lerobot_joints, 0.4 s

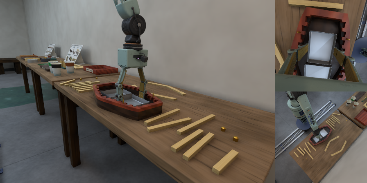R joints 13 48 109 0 24 81, 753 -165 45, 0 0 -100, -100 6 0, 115. Torso joints 144. Camera 273 -741 307, 64 71 -29, 75 -66 4
{"j1.pos": 12.8, "j2.pos": 47.7, "j3.pos": 108.7, "j4.pos": -0.2, "j5.pos": 23.5, "j6.pos": 80.9, "grip.pos": 65, "t1.pos": 144.3}

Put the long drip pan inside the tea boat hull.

{"j1.pos": 12.8, "j2.pos": 47.8, "j3.pos": 108.6, "j4.pos": -0.2, "j5.pos": 23.4, "j6.pos": 80.9, "grip.pos": 74, "t1.pos": 144.2}
